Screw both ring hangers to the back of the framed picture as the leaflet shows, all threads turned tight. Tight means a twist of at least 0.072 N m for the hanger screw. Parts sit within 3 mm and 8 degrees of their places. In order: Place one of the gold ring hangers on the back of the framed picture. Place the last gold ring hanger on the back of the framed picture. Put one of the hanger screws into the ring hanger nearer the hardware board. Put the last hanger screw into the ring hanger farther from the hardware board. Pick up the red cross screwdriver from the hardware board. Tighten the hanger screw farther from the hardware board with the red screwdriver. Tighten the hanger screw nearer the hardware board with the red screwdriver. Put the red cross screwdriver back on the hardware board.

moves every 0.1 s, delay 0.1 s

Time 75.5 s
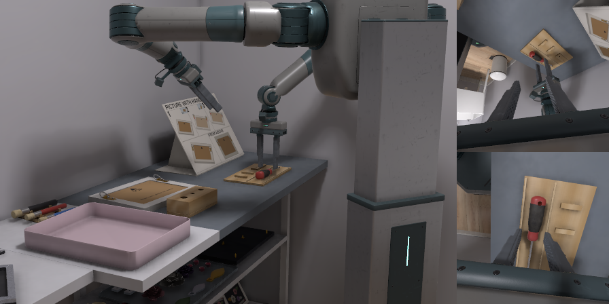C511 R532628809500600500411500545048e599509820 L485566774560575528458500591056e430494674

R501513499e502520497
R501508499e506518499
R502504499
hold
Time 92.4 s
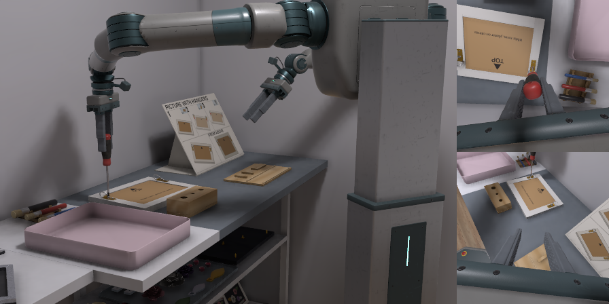C511 R513577787436571470458501591050e634505831 L399592722500600500454500411033e434500648

L503500499500573500500
L503500499500572501500
L503500498500572501500
L502500498500572500500
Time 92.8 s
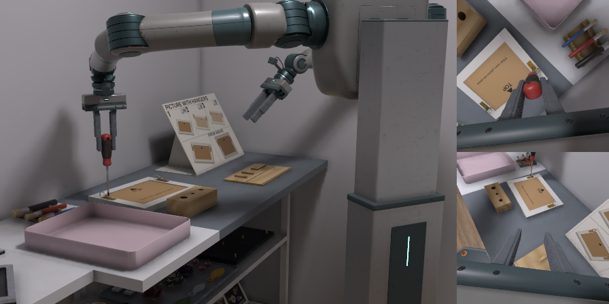C511 R513577787436571470458501591050e634505831 L400592723500600500406500466033e434500648

L502500498500573500500e498497503
L502500498500573500500
L502500498500572501500
L502500498500572501500
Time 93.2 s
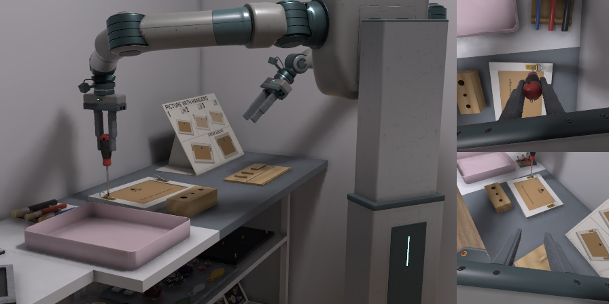C511 R513577786436571470458501591050e634505831 L400592722501600500413500548033e434500647

L501501497500572501500
L501501497500572501500
L501501497501571501500
L501501498500553501500
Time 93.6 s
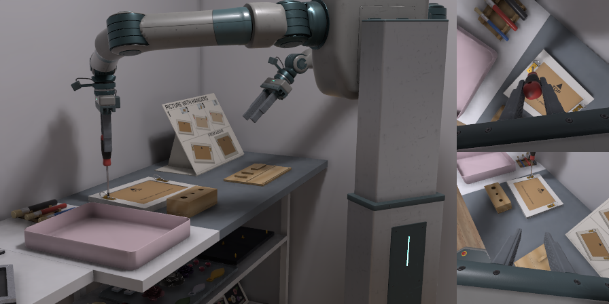C511 R513577786436571470458501591050e634505831 L401592722501600500488500599033e434500647

L500501499500530501500
L501501500500512501500
hold
L501500499
